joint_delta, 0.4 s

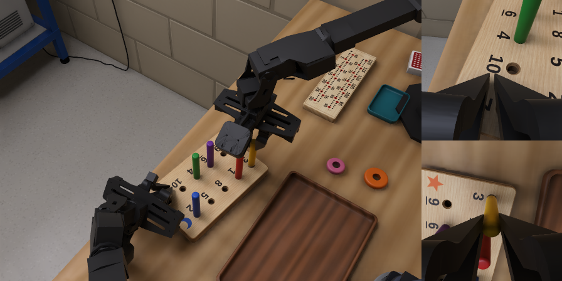R joints 53 25 79 0 75 -43, 346 -95 96, 0 1 -100, -100 -9 0, 13. L joints 36 34 93 68 37 77, 446 53 30, 8 -75 -66, -100 -7 -4, 4. Camera 132 341 771, 34 -48 -81, -82 -58 -1

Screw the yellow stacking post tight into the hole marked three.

R498504495498503997490 L500500500500500500501
